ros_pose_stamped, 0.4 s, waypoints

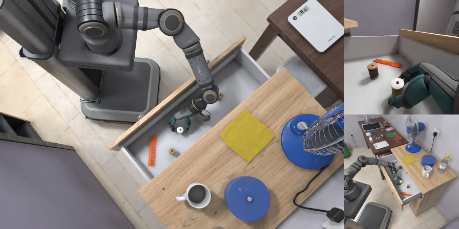R 387 -308 25, -1 -67 -74, -100 0 1, 39, tips 13 13 105, 18 65 106, 3 64 106. Camera 359 -459 1201, -1 18 -98, 100 8 1
pose: {position: {x: 0.3869, y: -0.3084, z: 0.0252}, orientation: {x: 0.660, y: -0.660, z: 0.251, w: 0.256}}
gripper: {position: 0.0391}
thumb: {thumb_x: 0.0128, thumb_y: 0.0127, thumb_z: 0.1048}
index: {index_x: 0.0182, index_y: 0.0647, index_z: 0.1055}
middle: {middle_x: 0.0030, middle_y: 0.0642, middle_z: 0.1055}

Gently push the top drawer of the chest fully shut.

pose: {position: {x: 0.3870, y: -0.3082, z: 0.0309}, orientation: {x: 0.660, y: -0.660, z: 0.251, w: 0.256}}
gripper: {position: 0.0420}
thumb: {thumb_x: 0.0129, thumb_y: 0.0111, thumb_z: 0.1047}
index: {index_x: 0.0182, index_y: 0.0662, index_z: 0.1054}
middle: {middle_x: 0.0030, middle_y: 0.0667, middle_z: 0.1058}
